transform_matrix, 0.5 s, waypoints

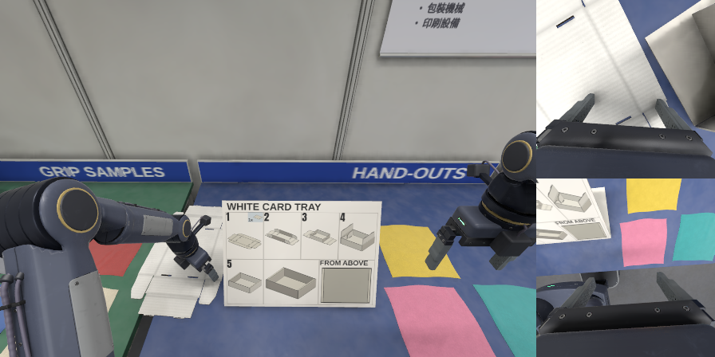R 330 -360 1113, 0 0 -100, 0 -100 0, 110. L 515 208 817, 16 -13 -98, -62 -79 0, 110. Base. Camera 59 -1 1510, 80 0 -61, 0 -100 0
right matrix: 1.000 0.000 -0.002 0.330 0.000 -1.000 0.000 -0.360 -0.002 0.000 -1.000 1.113; gripper: 0.110
left matrix: 0.771 -0.616 0.164 0.515 -0.602 -0.788 -0.128 0.208 0.208 0.000 -0.978 0.817; gripper: 0.110
base: 0.000 0.000 0.000

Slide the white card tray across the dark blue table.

right matrix: 1.000 0.000 -0.001 0.330 0.000 -1.000 0.000 -0.360 -0.001 0.000 -1.000 1.113
left matrix: 0.813 -0.559 0.164 0.485 -0.547 -0.829 -0.116 0.209 0.201 0.005 -0.980 0.814
